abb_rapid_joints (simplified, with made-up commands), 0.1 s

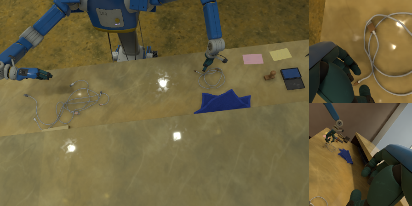R joints 66 50 -19 57 122 -101 -54, 609 -221 297, -14 45 -88, 7 89 45, 17, tips 17 24 107, 17 70 108, 6 43 74. L joints 48 115 -79 92 121 -67 137, 378 604 65, 51 -35 -78, 76 -24 60, 13, tips 17 -27 107, 18 -67 108, 6 -44 74. Torso joints 527. Base. Camera 1065 407 1226, -36 -7 -93, -9 100 -5
T_ROB_R: MoveAbsJ [65.6,50.1,-18.8,57.3,121.6,-101.2,-53.6], v10, fine, tool0;
T_ROB_R: g_MoveTo 17.2;
T_ROB_R: Set_thumb [17.0,24.4,106.5];
T_ROB_R: Set_index [16.9,69.9,107.5];
T_ROB_R: Set_middle [6.5,43.1,73.8];
T_ROB_L: MoveAbsJ [48.0,115.1,-79.0,92.1,121.4,-67.4,137.4], v10, fine, tool0;
T_ROB_L: g_MoveTo 12.8;
T_ROB_L: Set_thumb [17.2,-27.5,106.8];
T_ROB_L: Set_index [17.6,-66.7,107.9];
T_ROB_L: Set_middle [6.0,-43.8,74.0];
Set_torso [526.5];
Set_base [0.0,0.0,0.0];

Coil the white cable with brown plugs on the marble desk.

T_ROB_R: g_MoveTo 17.0;
T_ROB_R: Set_thumb [16.9,24.2,106.5];
T_ROB_R: Set_index [16.8,69.8,107.4];
T_ROB_R: Set_middle [6.5,43.2,73.8];
T_ROB_L: MoveAbsJ [47.7,116.5,-80.0,93.1,122.6,-64.0,126.9], v60, fine, tool0;
T_ROB_L: g_MoveTo 12.9;
T_ROB_L: Set_thumb [17.2,-27.3,106.8];
T_ROB_L: Set_index [17.3,-66.7,108.2];
T_ROB_L: Set_middle [6.0,-43.9,74.5];
